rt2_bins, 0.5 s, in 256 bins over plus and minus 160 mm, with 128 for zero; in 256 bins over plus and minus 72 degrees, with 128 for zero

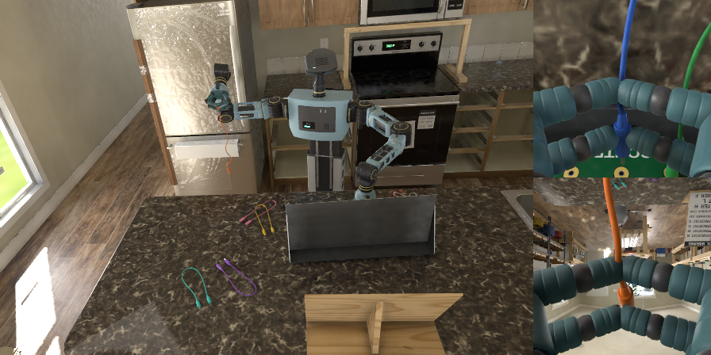R 480 -364 485, 79 21 -58, -26 96 0, 0, tips 19 -4 108, 19 5 108, -19 4 105, -19 -6 105. L 555 311 75, -1 0 -100, -34 94 0, 0, tips 19 4 107, 19 -6 109, -19 -10 107, -19 10 107. Base. Camera 1910 434 1146, -78 -32 -54, -33 94 -8

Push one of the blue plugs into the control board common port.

0 128 128 128 128 128 128 254 128 128 128 128 128 128 128 128 128 128 128 128 132 130 126 128 128 128 255 128 128 128 128 128 128 128 128 128 128 128 128 128 128 128
